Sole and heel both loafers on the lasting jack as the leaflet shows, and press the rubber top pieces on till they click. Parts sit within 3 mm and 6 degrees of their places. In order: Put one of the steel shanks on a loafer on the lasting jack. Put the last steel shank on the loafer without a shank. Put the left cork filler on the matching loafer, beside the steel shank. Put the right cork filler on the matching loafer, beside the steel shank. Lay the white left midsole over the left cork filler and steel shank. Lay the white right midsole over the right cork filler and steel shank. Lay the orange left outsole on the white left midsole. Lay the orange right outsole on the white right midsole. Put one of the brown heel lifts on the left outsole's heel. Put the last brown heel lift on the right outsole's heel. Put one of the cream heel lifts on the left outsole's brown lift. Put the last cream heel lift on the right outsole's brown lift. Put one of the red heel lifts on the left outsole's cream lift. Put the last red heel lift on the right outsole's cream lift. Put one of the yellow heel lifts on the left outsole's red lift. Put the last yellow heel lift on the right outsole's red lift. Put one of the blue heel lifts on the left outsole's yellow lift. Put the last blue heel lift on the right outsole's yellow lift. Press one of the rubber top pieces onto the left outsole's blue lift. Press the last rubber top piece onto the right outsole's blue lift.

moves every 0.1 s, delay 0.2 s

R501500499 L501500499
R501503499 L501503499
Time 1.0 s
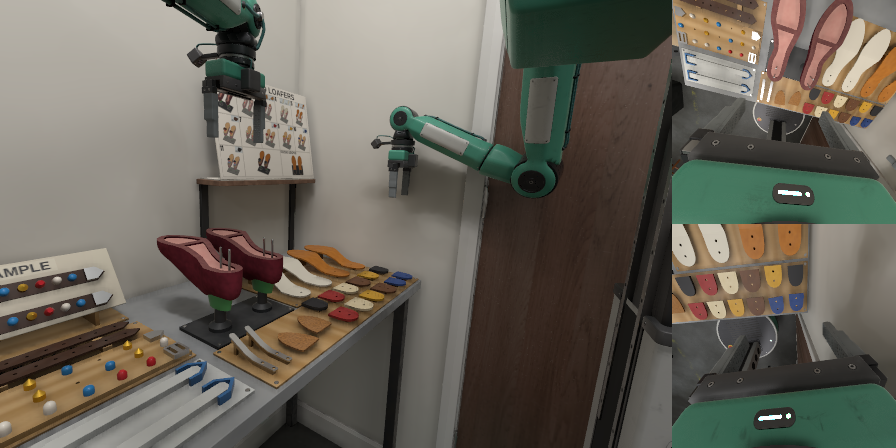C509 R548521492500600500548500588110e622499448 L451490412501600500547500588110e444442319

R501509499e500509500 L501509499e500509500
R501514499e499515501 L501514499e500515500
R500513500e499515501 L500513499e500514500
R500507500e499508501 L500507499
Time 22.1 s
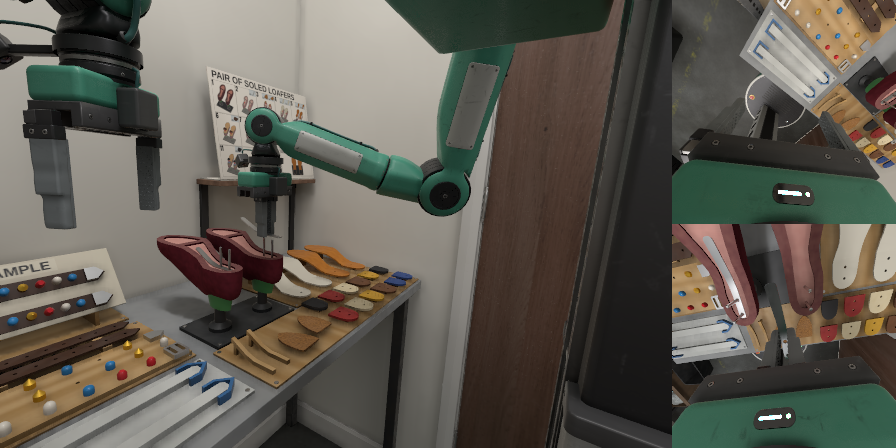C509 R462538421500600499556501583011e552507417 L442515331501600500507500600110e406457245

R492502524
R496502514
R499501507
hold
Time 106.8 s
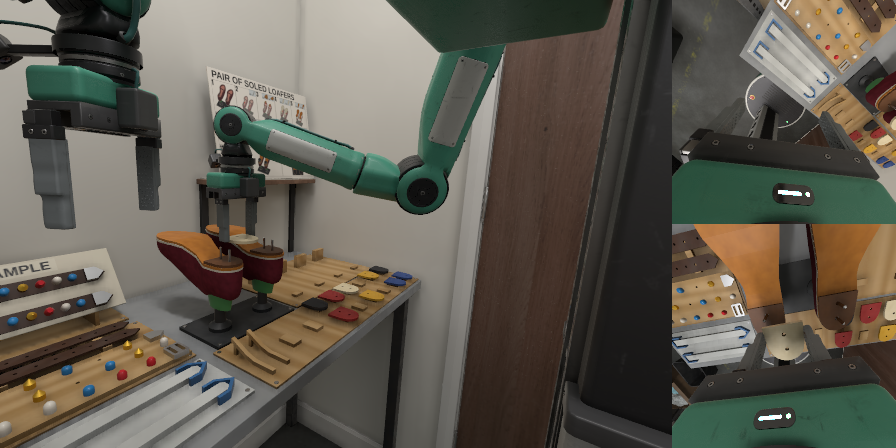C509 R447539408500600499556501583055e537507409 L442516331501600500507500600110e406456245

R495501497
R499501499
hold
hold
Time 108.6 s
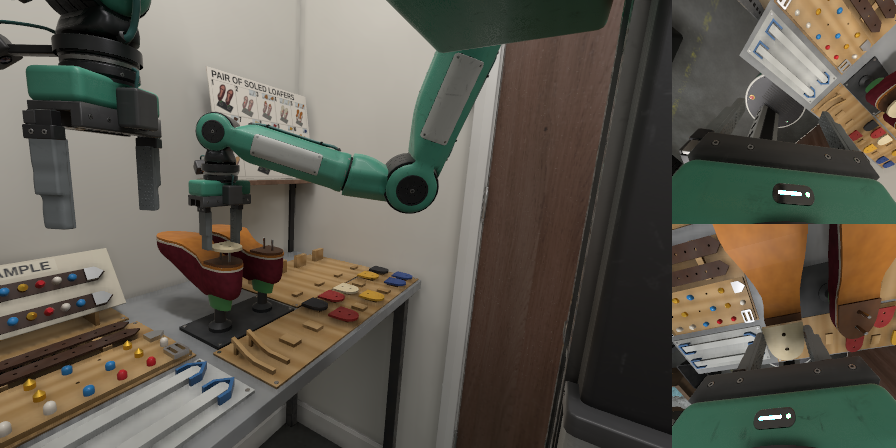C509 R444543406499600499557501582055e535507407 L442516331501600500507500600110e406456245

R501501500
hold
hold
R501510500
R501518500500500500510
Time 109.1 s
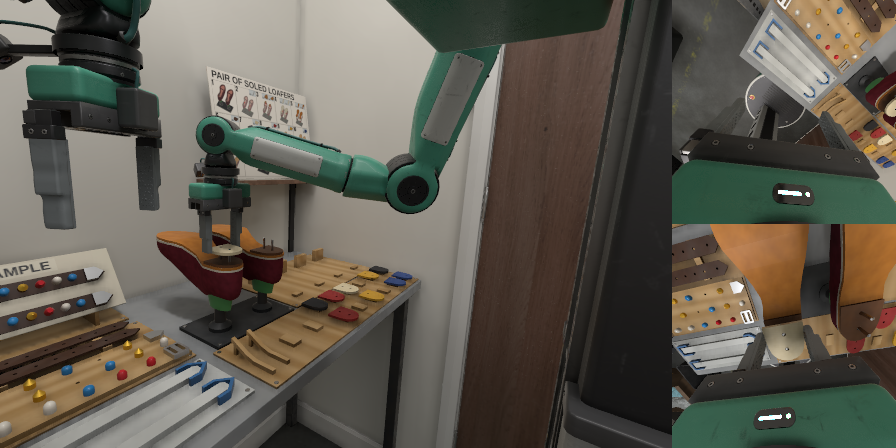C509 R444544406499600499557501582055e535507407 L442516331501600500507500600110e406456245

R501514500
hold
hold
hold
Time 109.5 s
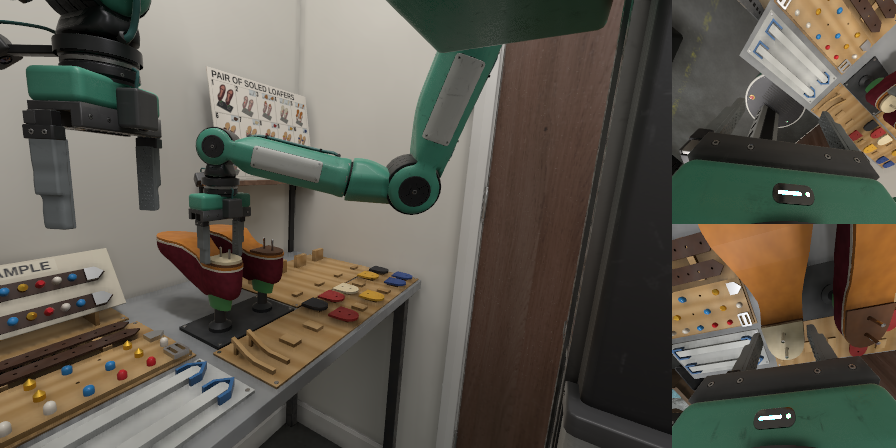C509 R444549406499600499557501582065e536507407 L442516331501600500507500600110e406456245

hold
R501486500
R503472502
R510468508
R519473516
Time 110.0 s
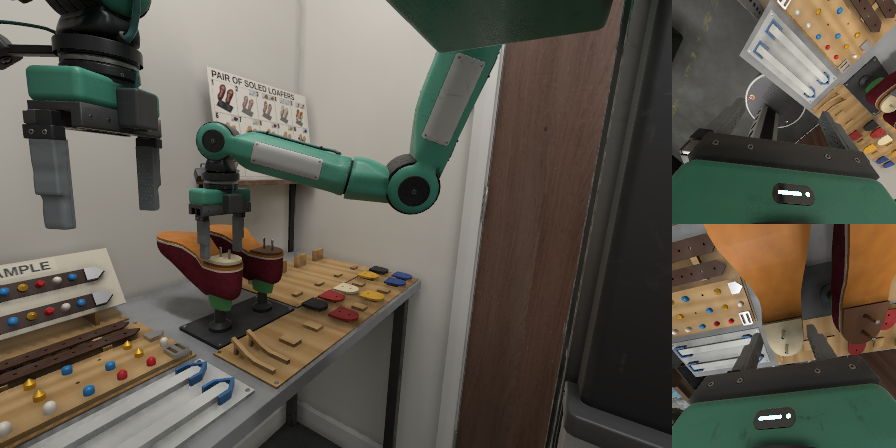C509 R444543407499600499557501582065e535507407 L442516331501600500507500600110e406456245

R528485525
R535495533500499500500
R538500536
R538501536
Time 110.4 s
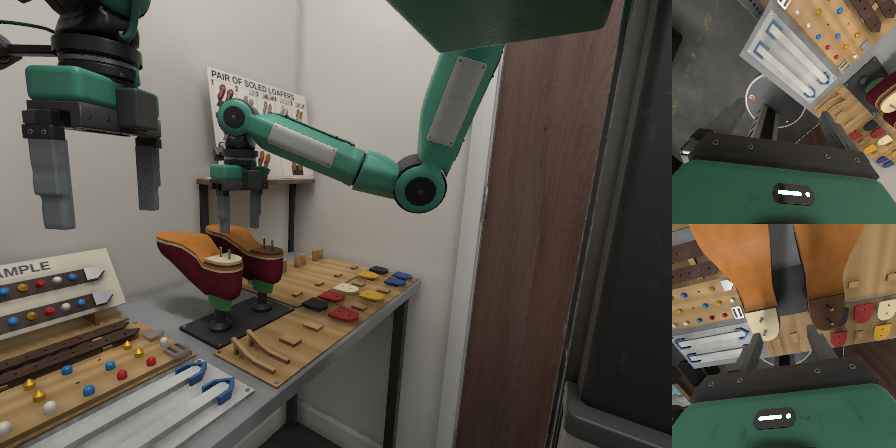C509 R455535417499600499557501582065e544507414 L442516331501600500507500600110e406456245

R537501535
R537501535
R538502536500499499500
R537504535500499500497
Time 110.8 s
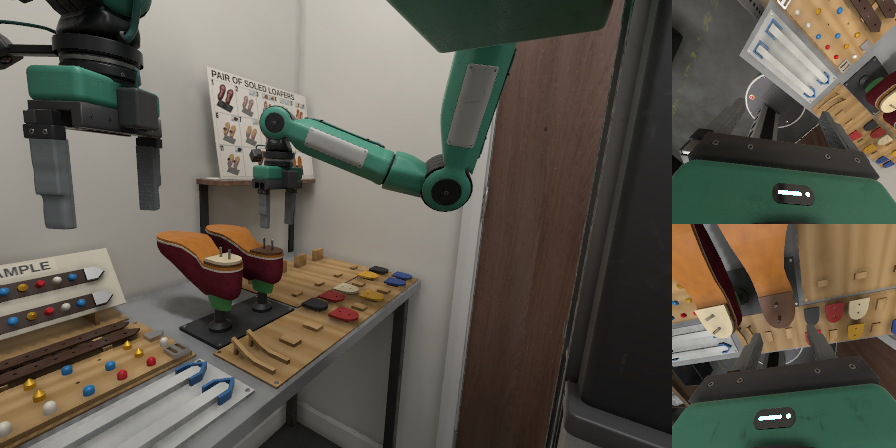C509 R472535432499600499556501583065e561505421 L442516331501600500507500600110e406456245

R535511534
R534519532501500500500
R530528528
R527535525
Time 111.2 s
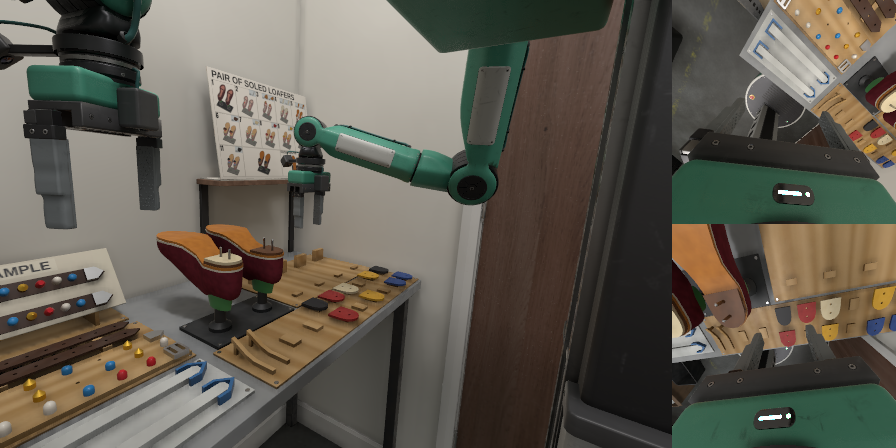C509 R488540447499600499555501583062e577502426 L442515331501600500507500600110e406456245

R524539523500499500500
R523541522
R522541521
R521540520
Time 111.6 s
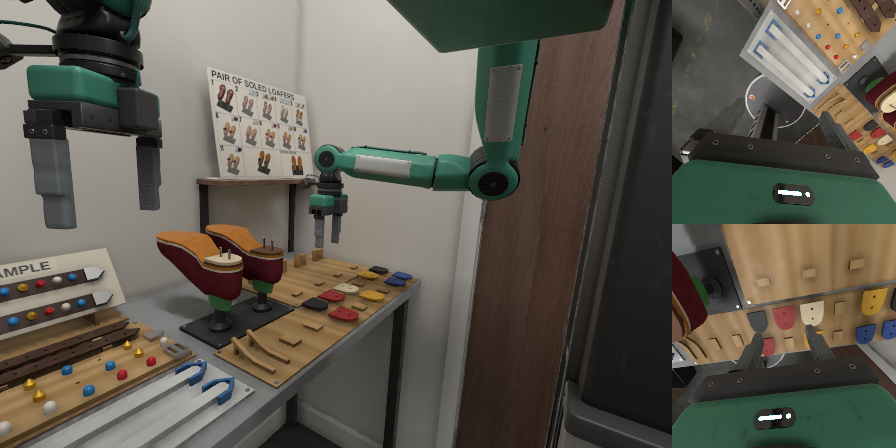C509 R499556457499600499555501584062e586499427 L442516331501600500507500600110e406456245

R520536517
R516529514
R511521510
R507513506
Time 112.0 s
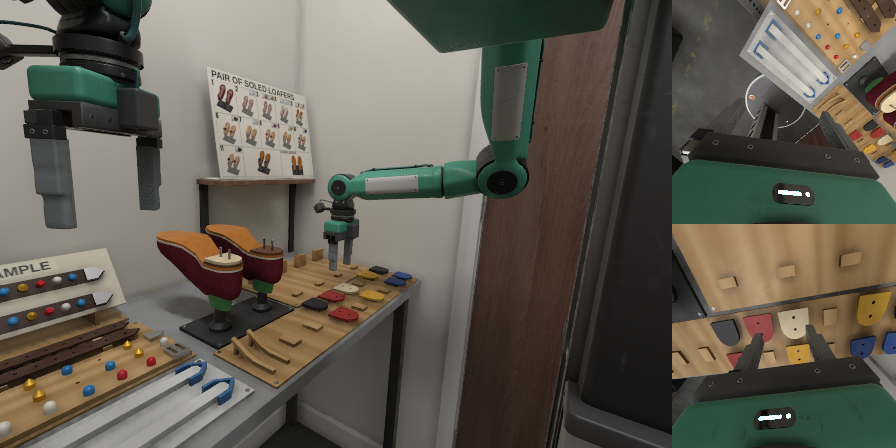C509 R507572465499600499555501584062e589498426 L442515331501600500507500600110e406456245

R504506503
R502502501
hold
hold
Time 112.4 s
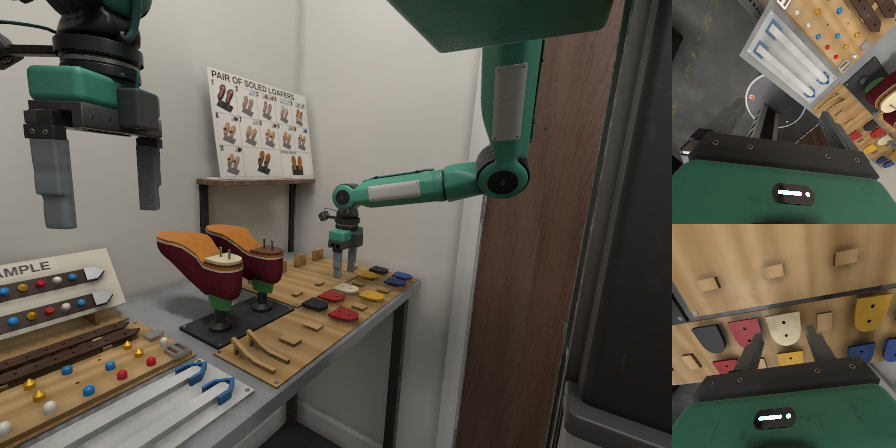C509 R509576467499600499555501584062e589498426 L442516331501600500507500600110e406456245

hold
hold
R500500498
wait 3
R501513500
